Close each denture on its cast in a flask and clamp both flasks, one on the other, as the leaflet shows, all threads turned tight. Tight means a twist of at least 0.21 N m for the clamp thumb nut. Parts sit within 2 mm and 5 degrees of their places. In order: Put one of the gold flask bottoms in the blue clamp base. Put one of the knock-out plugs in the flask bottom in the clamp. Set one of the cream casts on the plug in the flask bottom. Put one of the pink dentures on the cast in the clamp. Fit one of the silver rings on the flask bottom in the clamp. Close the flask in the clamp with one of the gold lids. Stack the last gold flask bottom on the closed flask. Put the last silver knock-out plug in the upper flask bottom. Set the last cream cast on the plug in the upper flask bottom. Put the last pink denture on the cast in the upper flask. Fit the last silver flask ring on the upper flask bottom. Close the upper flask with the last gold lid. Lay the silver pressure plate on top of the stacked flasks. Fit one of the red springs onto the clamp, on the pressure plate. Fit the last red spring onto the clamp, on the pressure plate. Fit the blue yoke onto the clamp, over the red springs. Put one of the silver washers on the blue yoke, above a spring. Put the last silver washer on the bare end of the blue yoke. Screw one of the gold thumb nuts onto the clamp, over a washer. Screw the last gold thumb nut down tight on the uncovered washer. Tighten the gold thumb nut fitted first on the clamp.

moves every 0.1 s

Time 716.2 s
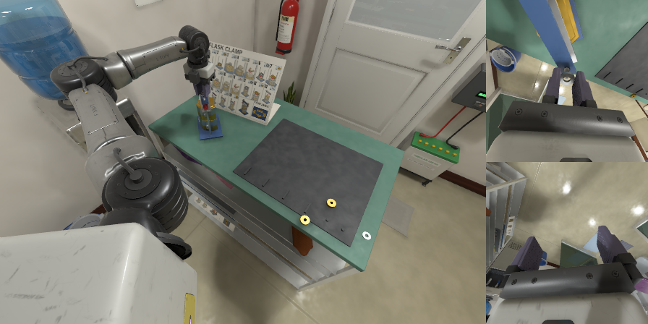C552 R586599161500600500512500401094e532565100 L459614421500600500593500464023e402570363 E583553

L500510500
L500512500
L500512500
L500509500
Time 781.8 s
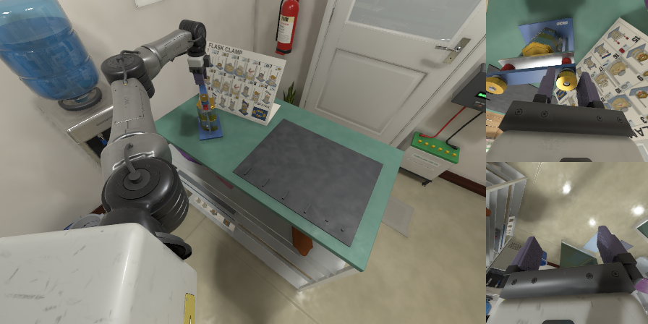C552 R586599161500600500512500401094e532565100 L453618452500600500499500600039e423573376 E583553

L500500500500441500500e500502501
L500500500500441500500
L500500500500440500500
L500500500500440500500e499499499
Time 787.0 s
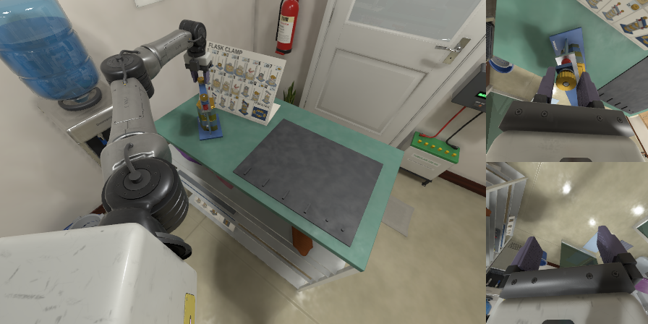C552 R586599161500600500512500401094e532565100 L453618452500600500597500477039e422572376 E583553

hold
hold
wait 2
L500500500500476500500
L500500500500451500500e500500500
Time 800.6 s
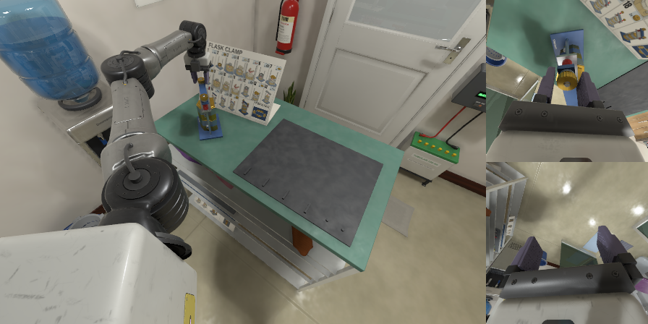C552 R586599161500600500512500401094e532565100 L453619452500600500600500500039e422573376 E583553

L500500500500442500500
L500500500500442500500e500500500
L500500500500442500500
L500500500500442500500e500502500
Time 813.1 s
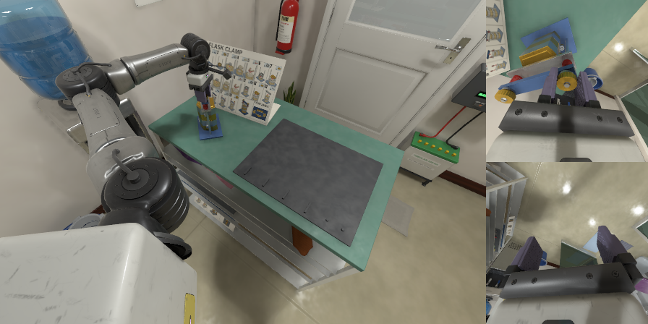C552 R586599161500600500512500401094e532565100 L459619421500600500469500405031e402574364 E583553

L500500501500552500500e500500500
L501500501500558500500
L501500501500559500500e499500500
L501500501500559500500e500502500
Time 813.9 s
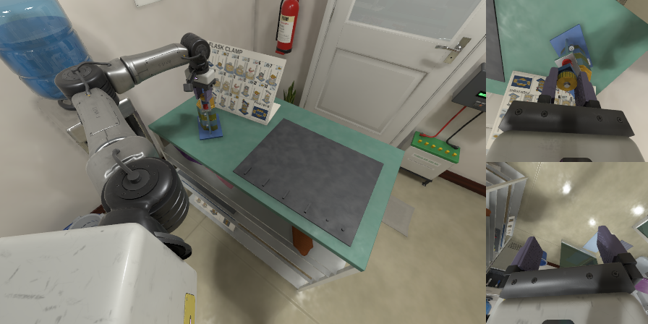C552 R586599161500600500512500401094e532565100 L459618421500600500409500542031e402573364 E583553

L502500501500559499500
L502500501500560499500e499500500
L501500500500560500500e500501500
L500500500500559500500
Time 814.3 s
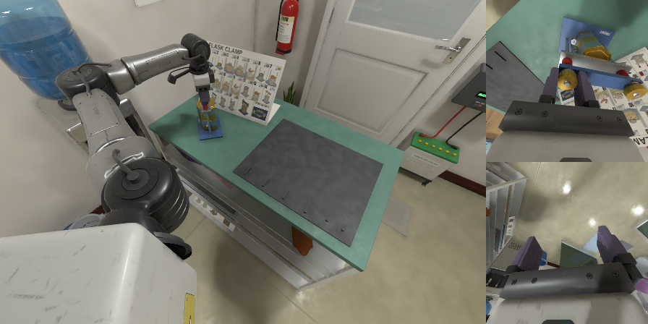C552 R586599161500600500512500401094e532565100 L460619421500600500485500599029e402574364 E583553

L500500500500558500500e499500500
L500500500500559500500
L500500500500560500500e499501500
L500500501500560500500
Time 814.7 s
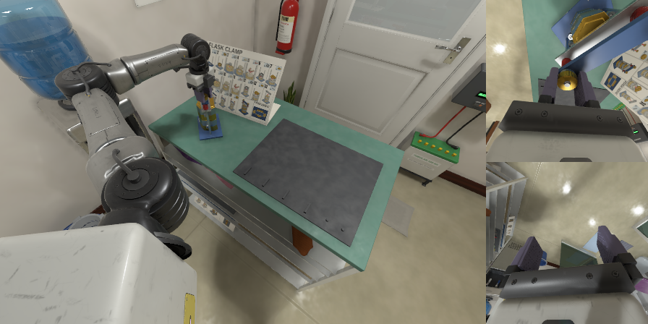C552 R586599161500600500512500401094e532565100 L460619421500600500566500575030e402573363 E583553

L500500501500546500500e499501500
L501500501500523500500
hold
hold
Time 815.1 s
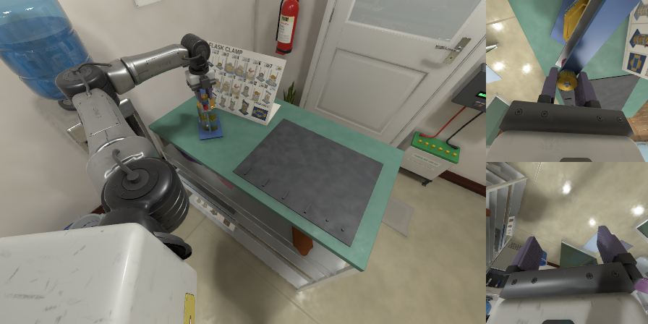C552 R586599161500600500512500401094e532565100 L459619421500600500586500551031e402574364 E583553

L501500501500522500500
L501500501500540500500e500500501
L501499501500531500500
hold
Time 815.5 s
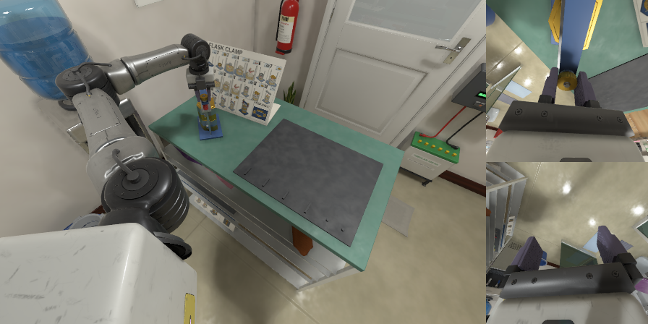C552 R586599161500600500512500401094e532565100 L459619421500600500599500516030e402574364 E583553

hold
hold
L501500500500499499515
hold
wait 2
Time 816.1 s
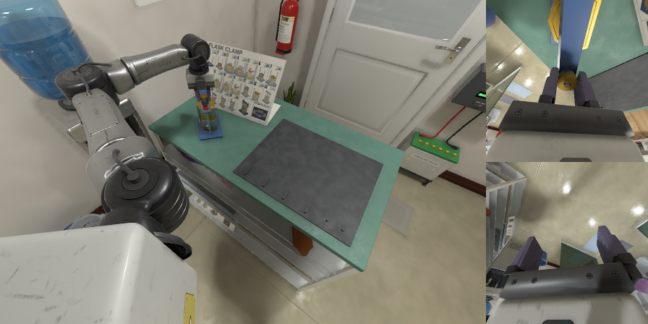C552 R586599161500600500512500401094e532565100 L459619421500600500599500514034e402573363 E583553

hold
L500500500500500500500
hold
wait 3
L500492500
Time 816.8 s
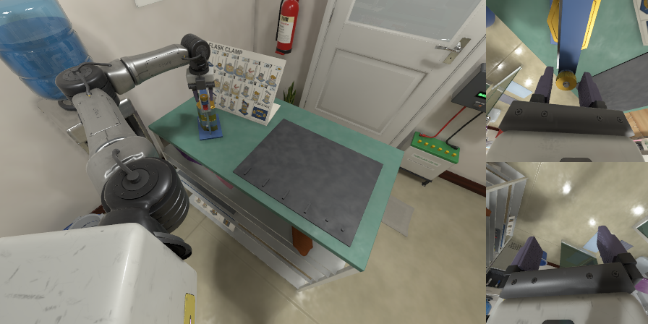C552 R586599161500600500512500401094e532565100 L460619421500600500599500514044e402574364 E583553

L500484499
L500477492e495498496
L500473480
L499476463
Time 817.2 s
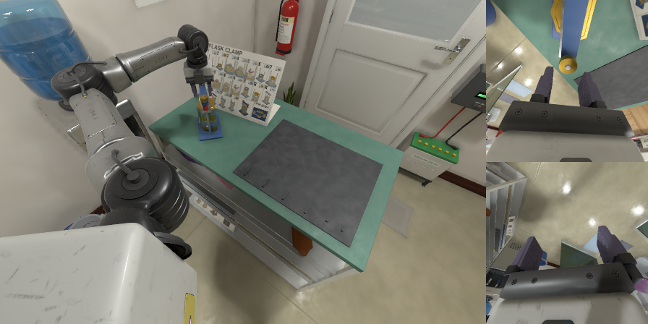C552 R586600161500600500512500401094e532565100 L460610417500600500599500514044e400573362 E583553

L499482449e476497478
L499486444e478500478
L500488448e481500480
L500491462e486500485
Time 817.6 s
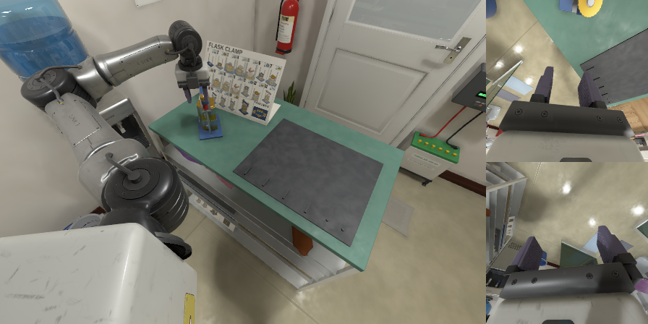C552 R586599161500600500512500401094e532565100 L459602395500600500599500514044e391571353 E583553

L500495477
L500498489
hold
hold
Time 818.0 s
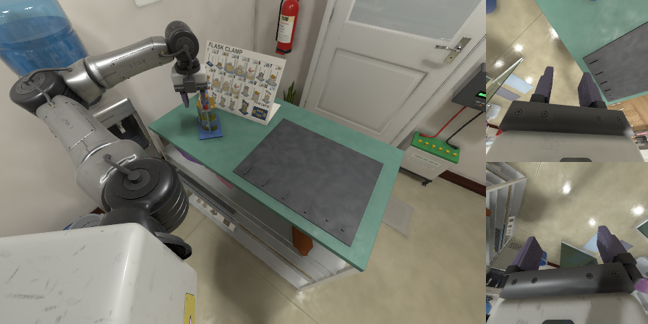C552 R586599161500600500512500401094e532565100 L459601389500600500599500514044e389570351 E583553

L500500500500500500500
hold
hold
hold
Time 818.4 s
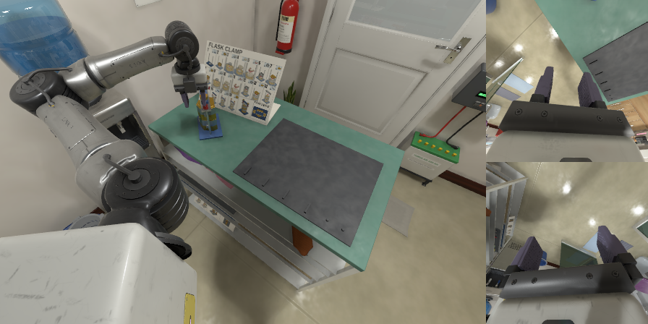C552 R586599161500600500512500401094e532565100 L459601389500600500599500514044e389570351 E583553

hold
hold
hold
hold
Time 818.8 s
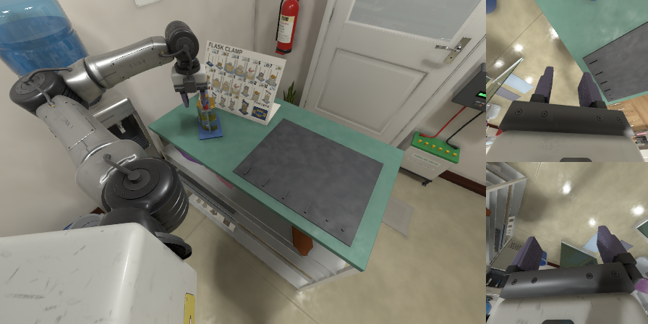C552 R586599161500600500512500401094e532565100 L459601389500600500599500514044e389570351 E583553

done
